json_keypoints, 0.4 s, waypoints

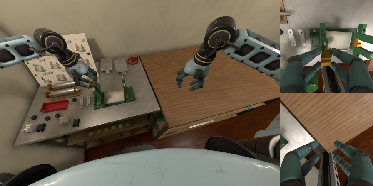R 371 -265 214, 0 0 -100, -51 -86 0, 32, tips 19 -24 131, 19 24 131, -19 24 131, -19 -25 131. L 471 199 183, 1 -16 -99, 11 -98 16, 17, tips 19 16 130, 19 -17 131, -19 -17 131, -19 16 131. Base. Head -8 56. Camera 124 -10 558, 55 -8 -83, -14 -99 0
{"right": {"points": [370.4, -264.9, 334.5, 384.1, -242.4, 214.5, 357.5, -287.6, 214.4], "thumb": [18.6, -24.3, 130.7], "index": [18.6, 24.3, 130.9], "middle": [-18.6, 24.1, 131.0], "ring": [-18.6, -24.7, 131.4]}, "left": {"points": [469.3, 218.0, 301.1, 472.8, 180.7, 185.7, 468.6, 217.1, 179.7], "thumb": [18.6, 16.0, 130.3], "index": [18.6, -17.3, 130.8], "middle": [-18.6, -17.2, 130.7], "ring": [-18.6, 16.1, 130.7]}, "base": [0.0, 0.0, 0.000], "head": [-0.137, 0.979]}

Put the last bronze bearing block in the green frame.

{"right": {"points": [370.2, -265.1, 334.4, 383.8, -242.8, 214.5, 357.4, -287.7, 214.4], "thumb": [18.6, -24.9, 130.6], "index": [18.6, 24.1, 130.9], "middle": [-18.6, 24.7, 130.5], "ring": [-18.6, -25.3, 130.6]}, "left": {"points": [467.9, 217.8, 292.2, 471.1, 186.7, 175.8, 468.4, 208.9, 172.0], "thumb": [18.6, 2.9, 125.3], "index": [18.6, 7.6, 118.9], "middle": [-18.6, 6.6, 119.6], "ring": [-18.6, -6.5, 119.8]}}
